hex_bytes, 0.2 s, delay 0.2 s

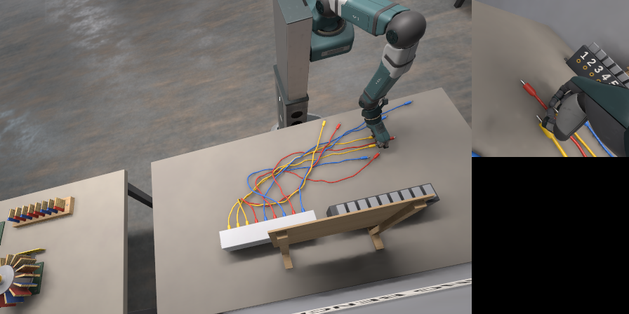R 442 1181 591, 6 100 3, 37 1 -93, 0, tips 17 39 105, 18 60 108, 7 43 70. Base. Camera 2004, -17 89 43, 98 18 0

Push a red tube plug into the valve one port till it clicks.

8037FC803800800800E428077F07FE8008008008007FF810800800800
